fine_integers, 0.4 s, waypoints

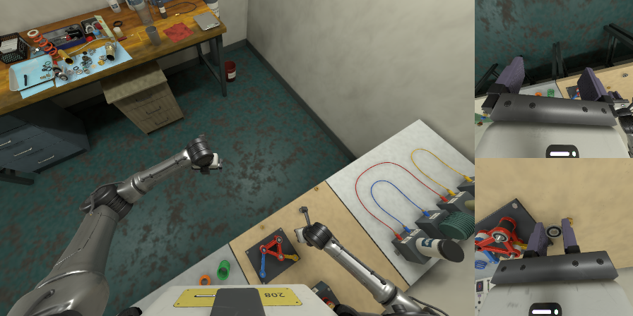R 158 -310 81, 0 0 -100, 24 -97 0, 28. L 432 121 266, 0 0 -100, 0 -100 0, 94. Base. Camera 216 -1 927, 37 0 -93, -1 -100 0
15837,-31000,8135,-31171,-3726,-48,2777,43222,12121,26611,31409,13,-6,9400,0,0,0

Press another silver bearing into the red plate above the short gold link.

8174,-23523,10458,-31154,-3733,-19,2177,43218,12137,26610,31415,11,4,9400,-15,0,3
